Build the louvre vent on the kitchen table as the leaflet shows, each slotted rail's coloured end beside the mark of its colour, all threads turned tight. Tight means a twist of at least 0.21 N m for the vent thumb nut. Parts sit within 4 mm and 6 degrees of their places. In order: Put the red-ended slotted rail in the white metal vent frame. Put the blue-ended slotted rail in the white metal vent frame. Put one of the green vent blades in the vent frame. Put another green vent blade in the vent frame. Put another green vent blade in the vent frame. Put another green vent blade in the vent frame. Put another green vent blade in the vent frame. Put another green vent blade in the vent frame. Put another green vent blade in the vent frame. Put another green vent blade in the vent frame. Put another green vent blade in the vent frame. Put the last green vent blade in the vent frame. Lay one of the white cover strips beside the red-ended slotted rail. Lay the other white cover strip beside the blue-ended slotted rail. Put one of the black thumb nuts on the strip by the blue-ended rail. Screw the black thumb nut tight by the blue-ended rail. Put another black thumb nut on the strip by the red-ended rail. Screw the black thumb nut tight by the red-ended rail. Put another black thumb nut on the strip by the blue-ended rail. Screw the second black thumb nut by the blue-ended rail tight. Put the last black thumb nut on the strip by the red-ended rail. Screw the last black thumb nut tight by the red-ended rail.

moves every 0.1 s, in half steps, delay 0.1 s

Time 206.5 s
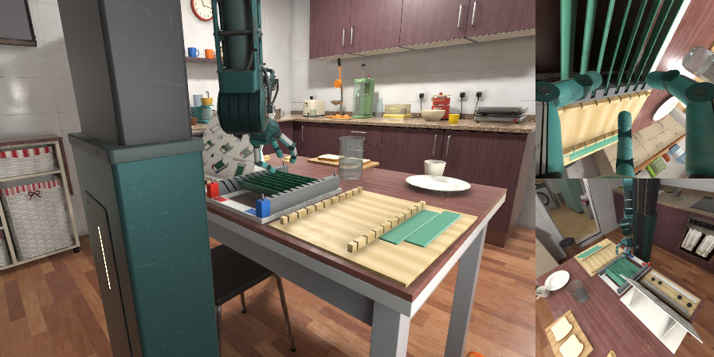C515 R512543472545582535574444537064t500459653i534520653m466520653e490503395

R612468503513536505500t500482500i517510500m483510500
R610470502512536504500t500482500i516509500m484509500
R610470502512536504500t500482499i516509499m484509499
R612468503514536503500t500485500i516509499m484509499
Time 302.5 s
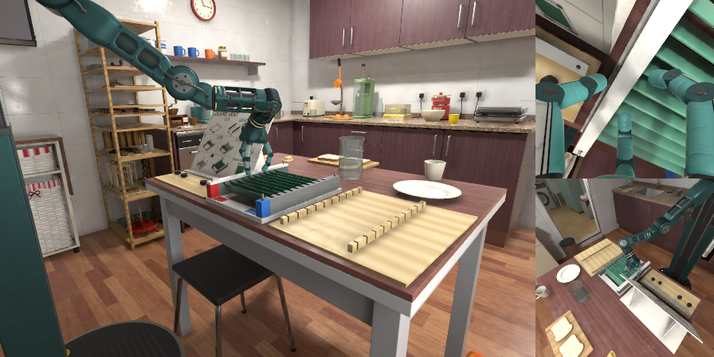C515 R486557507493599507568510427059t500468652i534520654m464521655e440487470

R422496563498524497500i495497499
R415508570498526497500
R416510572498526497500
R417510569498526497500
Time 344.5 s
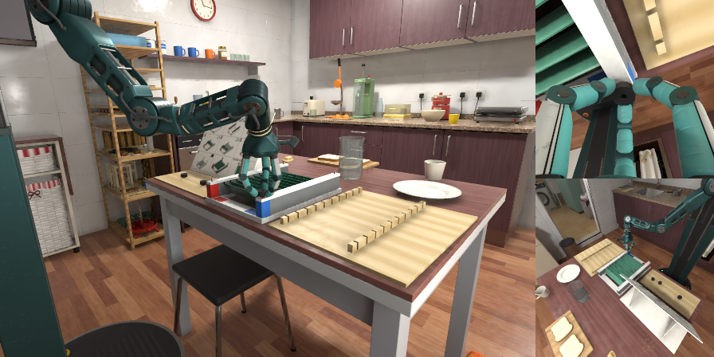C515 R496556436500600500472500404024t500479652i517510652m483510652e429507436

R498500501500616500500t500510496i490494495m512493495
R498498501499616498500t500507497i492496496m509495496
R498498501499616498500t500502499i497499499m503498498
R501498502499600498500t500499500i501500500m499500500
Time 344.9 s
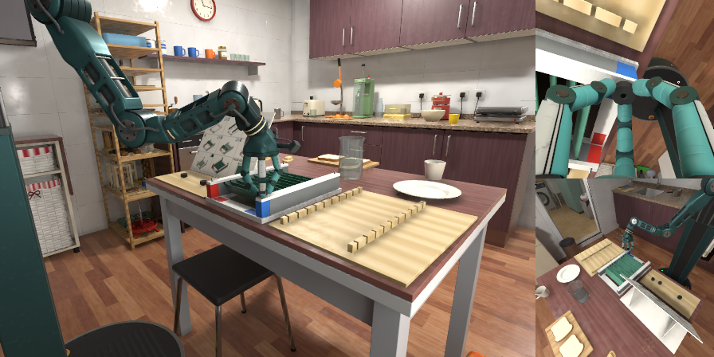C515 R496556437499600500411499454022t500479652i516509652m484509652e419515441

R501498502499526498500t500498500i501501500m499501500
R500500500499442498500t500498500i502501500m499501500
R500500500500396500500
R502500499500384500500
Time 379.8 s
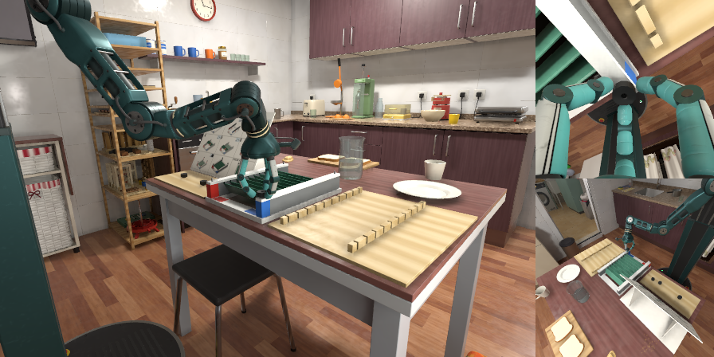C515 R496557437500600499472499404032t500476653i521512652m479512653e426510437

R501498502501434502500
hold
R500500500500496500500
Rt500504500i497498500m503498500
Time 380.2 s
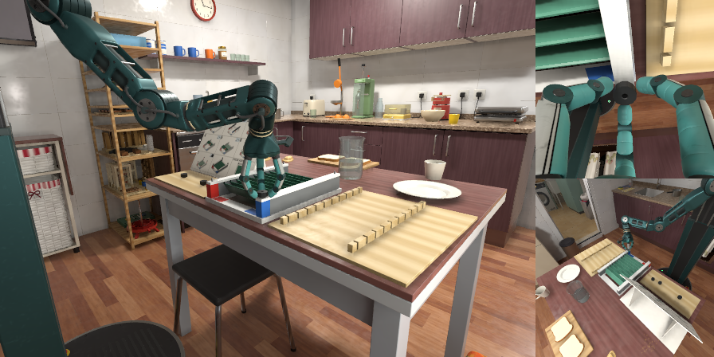C515 R496557437500600500511500401032t500476653i521512652m479512653e434503436

Rt500505500i496498500m505497500
R500500500500502500500t500505500i496497500
Rt500505500i495497500m505497500
Rt500502499i498499499m502499499
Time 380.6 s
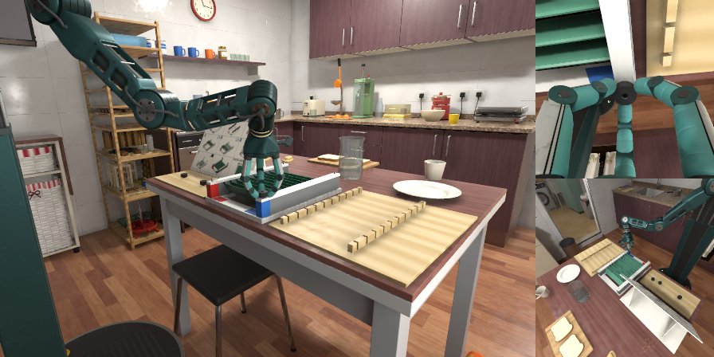C515 R496557437500600500511500401025t500480653i518511653m482510653e434503436

Rt500508496i489494494m511494494
Rt500515492i481489488m519489488
Rt500519490i477487485m523487485
R500498500500508500500t500518491i478487486m522487486
R499498498500542500500
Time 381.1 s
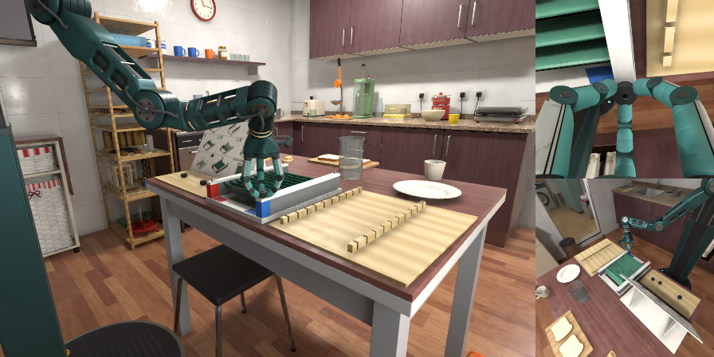C515 R496557437500600500511500401021t500481652i517510652m484509652e434503436

R499498498500578500500
R499498498500596500500
R499498498500600500500
R500498497499602498500
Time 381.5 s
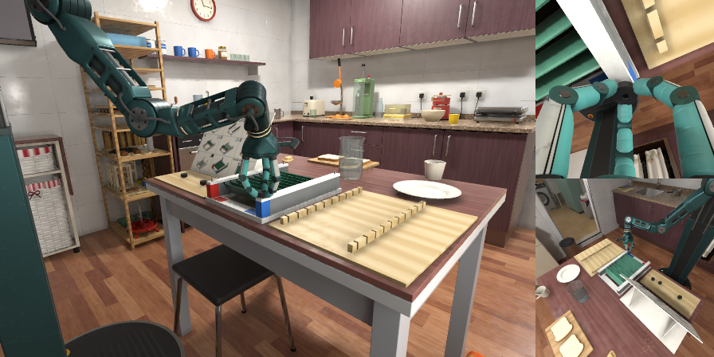C515 R496557437499600500468500405021t500481652i517510652m484509652e427509437

R500500500499602498500
R500500500499602498500
R499500498500592500500
R500498500500558500500
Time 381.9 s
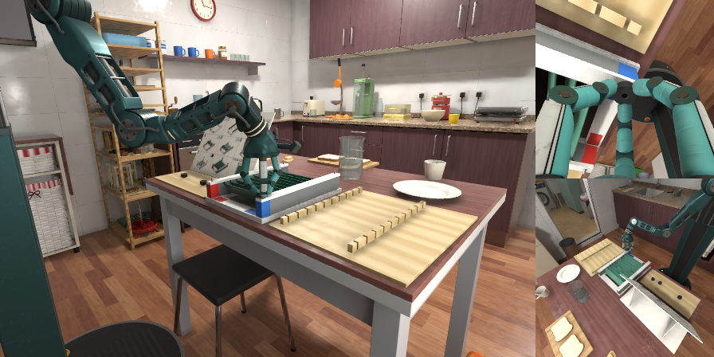C515 R496557437500600500415500448021t500481652i516509651m484509652e418515441

R500500500499524498500
hold
hold
Rt500513494i485491492m516491492
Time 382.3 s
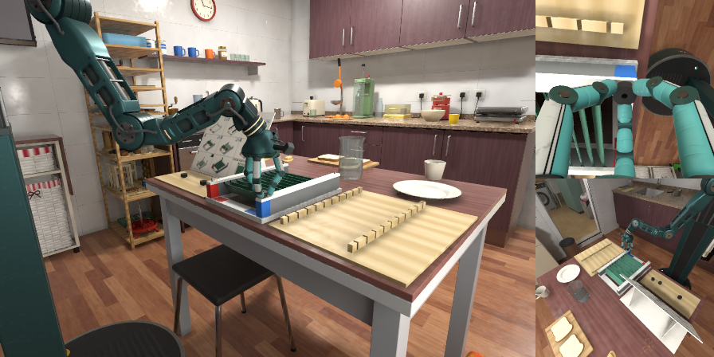C515 R496557437501600500404501471022t500481652i516509651m483510652e416517443

Rt500504498i495497498m505497498
Rt500499500i501500500m499500500
Rt500499500
Rt500498500i502501500m499501500
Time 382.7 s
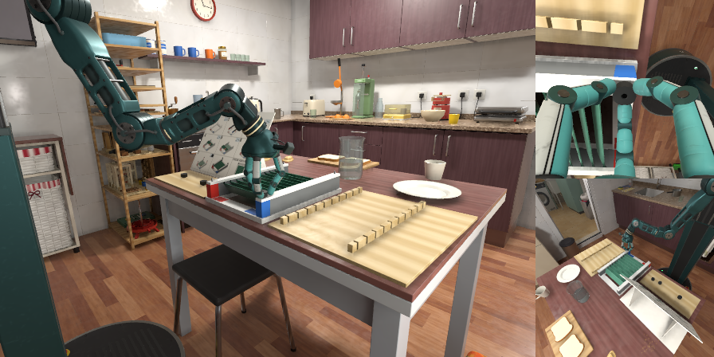C515 R496557437501600500404500471025t500479653i518510652m481511652e416517443

Rt500498500i502501500m499501500
Rt500494500i505503500m495503500
Ri505503500m495503500
hold
Rm498501500
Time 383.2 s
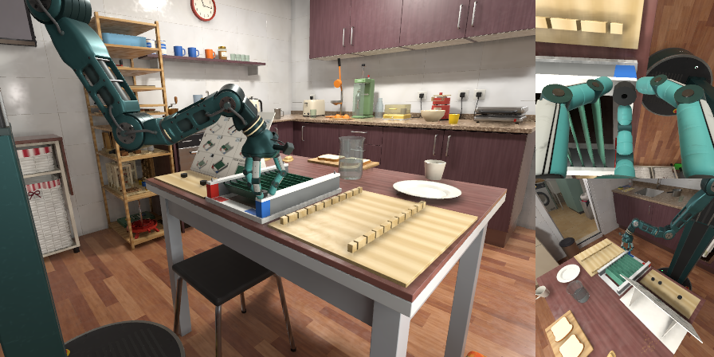C515 R496557437500600500404500472035t500474653i522513652m478513652e416517443

hold
hold
R500484500
R497470502
R485464521500494500500
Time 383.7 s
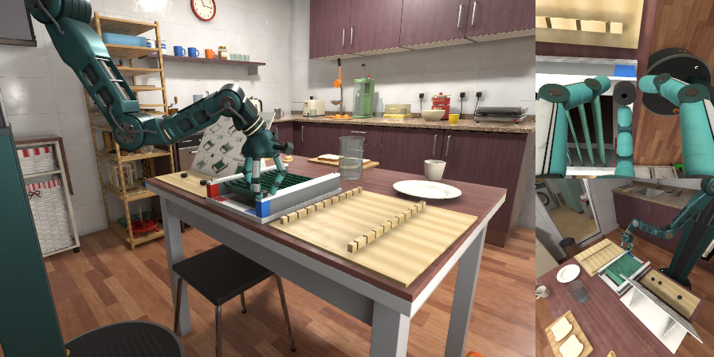C515 R496556437500600500404500472038t500473653i524514652m476514652e416517443

R468472544501488502500
R449486570501482502500
R438498585500478500500
R434506589498476501500
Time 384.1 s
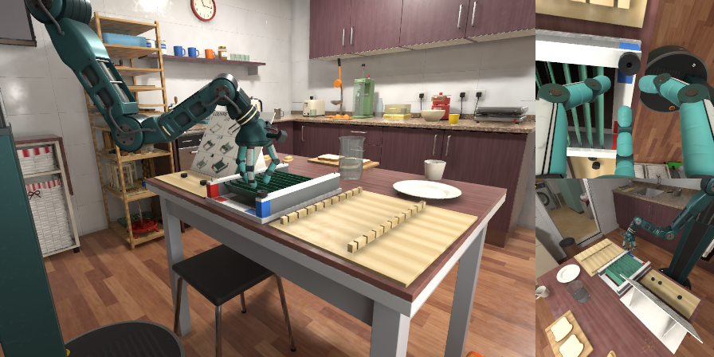C515 R490550444500600500406500465038t500472653i524514652m476514652e413518446

R434508589500474503500
R434508589501474502500
R435508590503472500500
R435508590501472502500
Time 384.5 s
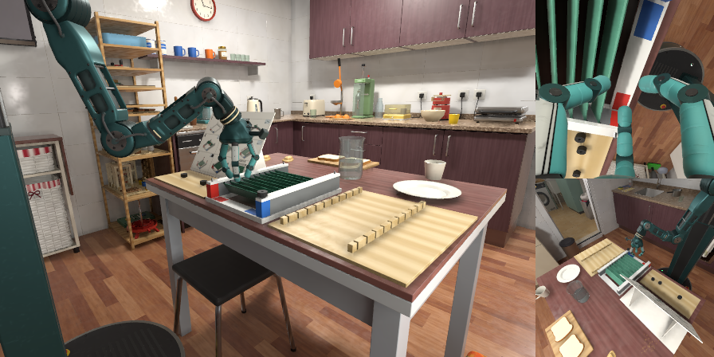C515 R476551463500600499414500449038t500472653i524514652m476514652e402523451

R436508589501472502500
R435510590501472502500
R435510587501472502500
R435508587500470500500
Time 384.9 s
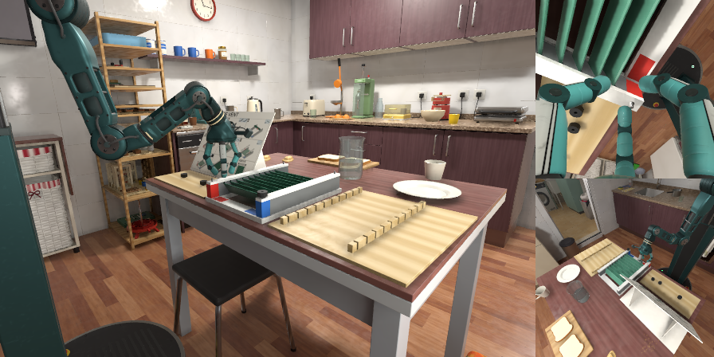C515 R463553481500600500426500433038t500472653i524514652m476514652e393525454

R435508590502470499500
R433510591503470500500
R435508590501470502500
R435508587501470502500
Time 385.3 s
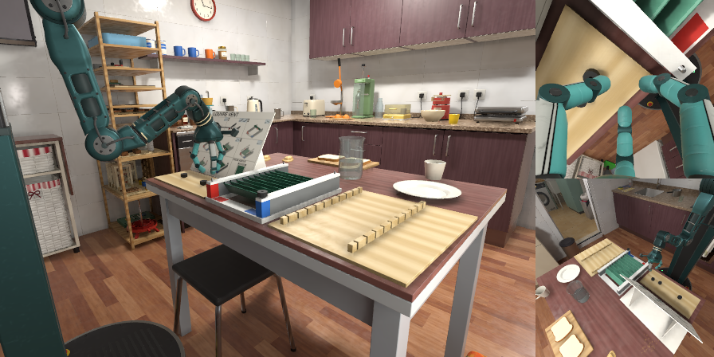C515 R449555499501600499442500419038t500472653i524514652m476514652e387526456

R436508589501470502500
R435510590501470502500
R435508590501470502500
R435508590503472500500
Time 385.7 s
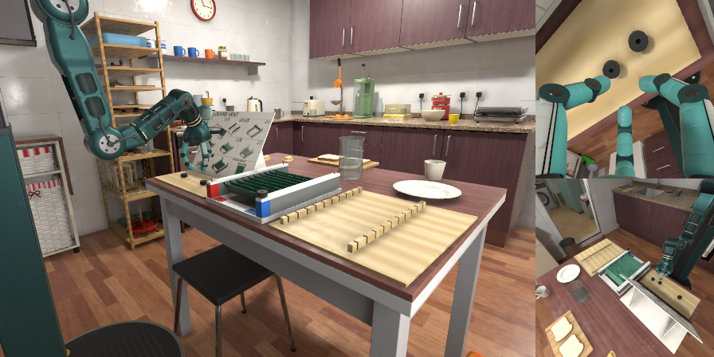C515 R436557517500600499461499408038t500472653i524514652m476514652e386526459

R435508590503472500500
R435508590501470502500
R436508589501470502500
R442516580501474502500
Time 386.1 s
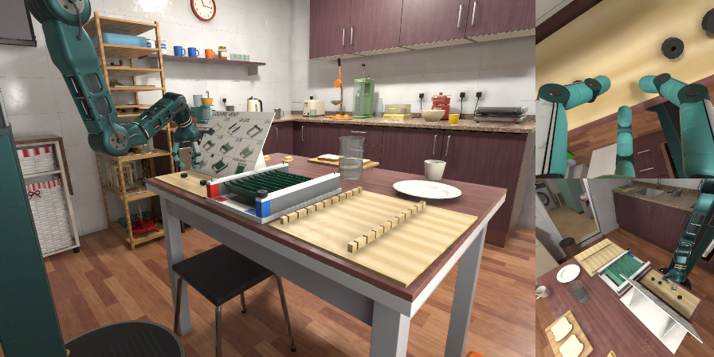C515 R422559536500600499481499402038t500472653i524514652m476514652e387524466

R448526568503478500500
R469532543503486500500
R487532519
R498522504
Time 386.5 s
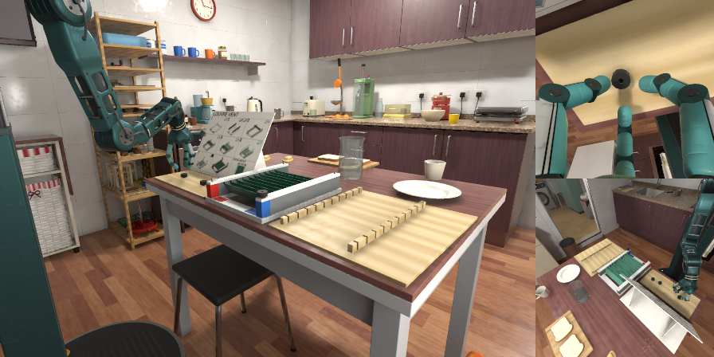C515 R412563549500600499496499400038t500472653i524514652m476514652e387523473

hold
hold
hold
R502510499
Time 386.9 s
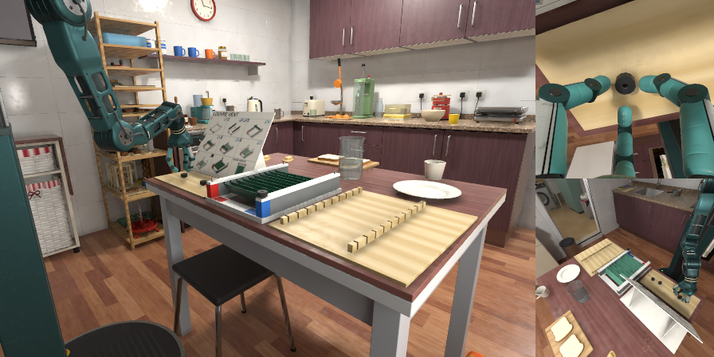C515 R411566550500600500496500400038t500472653i524514652m476514652e386523473

R502520499
R500528497
R502526499
R500516500
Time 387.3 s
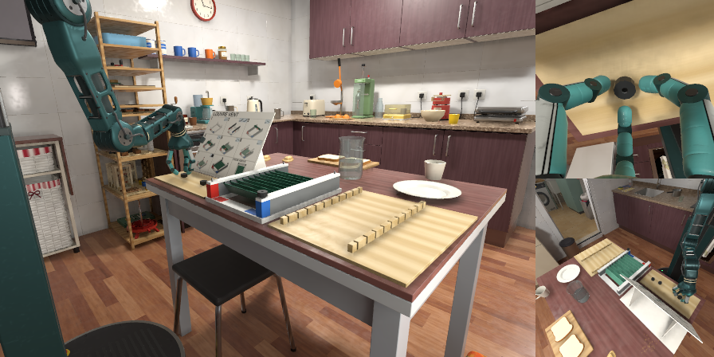C515 R412569550500600500496500400038t500472653i524514652m476514652e386523472

hold
hold
Rt500503500i498499501m502499500
Rt500505500i497498501m504497500
Rt500505500i496498500
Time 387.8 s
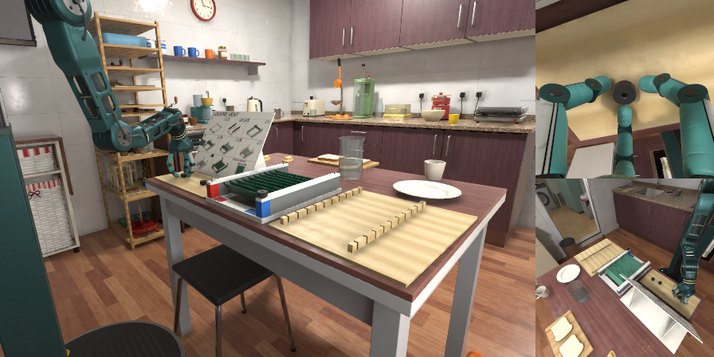C515 R412571550500600500496500400037t500474653i523513653m477514652e386523472

Rt500505500i495497500m504497500
Rt500505500i495497500m504497500
Rt500505500i495497500m504497500
Rt500503500i498499500m505497500
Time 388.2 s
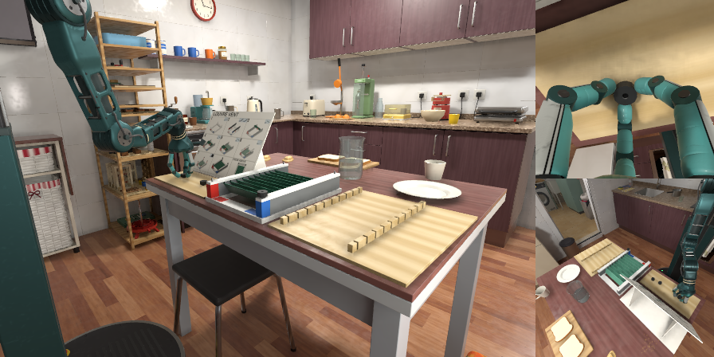C515 R412571550500600500496500400026t500480653i519511653m481511653e386523472

Rt500505498i493496497m506497497
Rt500509495i487493493m512493493
Rt500514493i482490490m517490490
Rm516491491
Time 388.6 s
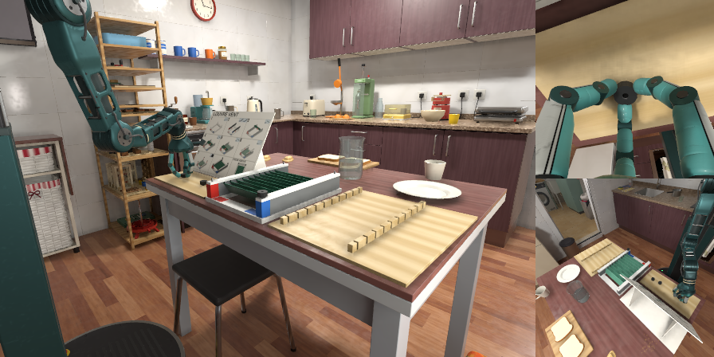C515 R412571550500600500496500400023t500481652i517510653m483510652e386523472

Rt500512494
hold
hold
R500496500
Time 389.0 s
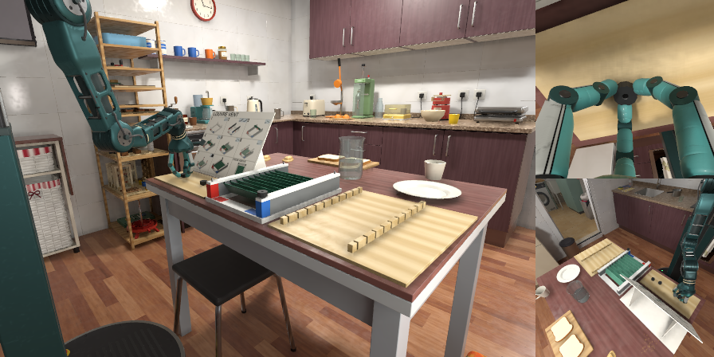C515 R412571550500600500496500400022t500482652i517510652m483510652e386523472

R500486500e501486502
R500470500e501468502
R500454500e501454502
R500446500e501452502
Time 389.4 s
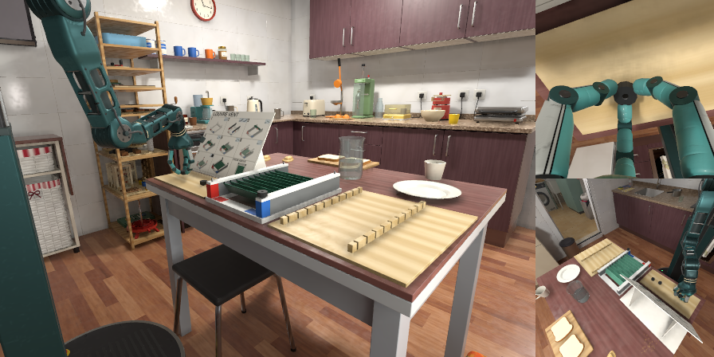C515 R412567550500600500496500400022t500482652i517510652m483510652e386521472

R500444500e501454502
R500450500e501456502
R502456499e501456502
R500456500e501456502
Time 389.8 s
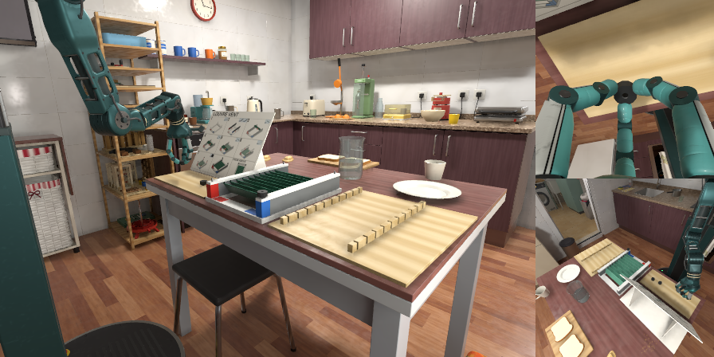C515 R412556550500600500496500400012t500485650i512507650m487507650e386511472

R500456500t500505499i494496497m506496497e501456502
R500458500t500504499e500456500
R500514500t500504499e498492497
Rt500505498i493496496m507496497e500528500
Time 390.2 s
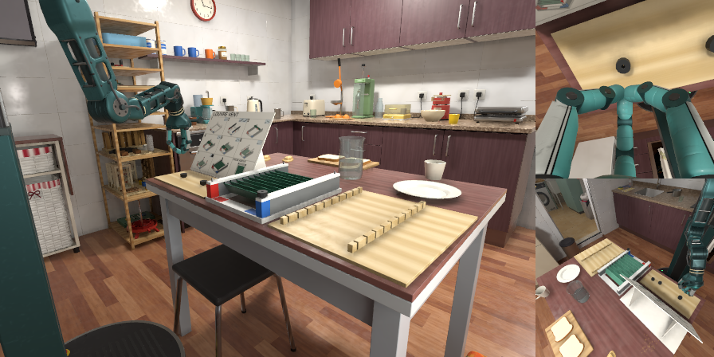C515 R412548550500600500496500400000t500491648i506504647m493504647e386502472

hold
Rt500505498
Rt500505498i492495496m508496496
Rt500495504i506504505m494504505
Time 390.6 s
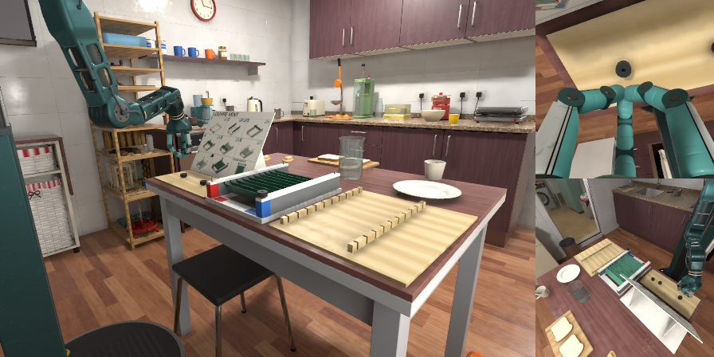C515 R412552550500600500496500400000t500492649i506504648m494504648e386506472

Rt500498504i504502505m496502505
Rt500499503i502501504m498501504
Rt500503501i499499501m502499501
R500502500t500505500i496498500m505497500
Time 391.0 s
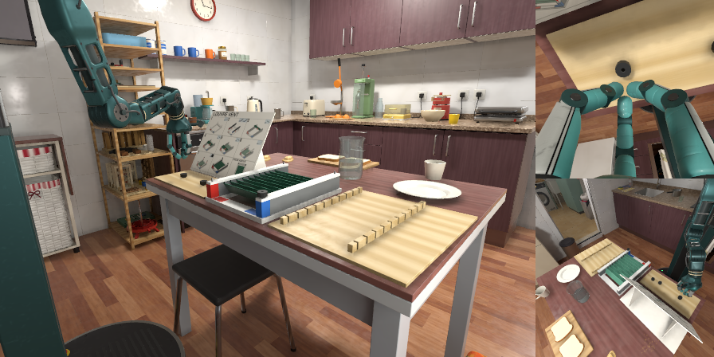C515 R412552550500600500496500400006t500490653i510506653m490506653e386506472

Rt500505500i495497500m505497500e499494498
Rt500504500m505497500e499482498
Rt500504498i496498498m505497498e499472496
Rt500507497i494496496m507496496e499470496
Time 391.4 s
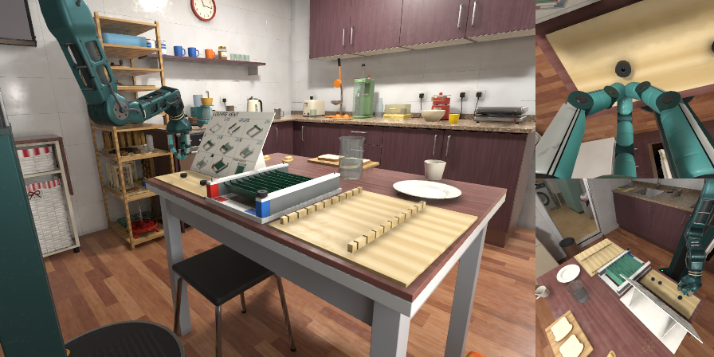C515 R412553550500600500496500400000t500492654i507504654m493504654e386504472

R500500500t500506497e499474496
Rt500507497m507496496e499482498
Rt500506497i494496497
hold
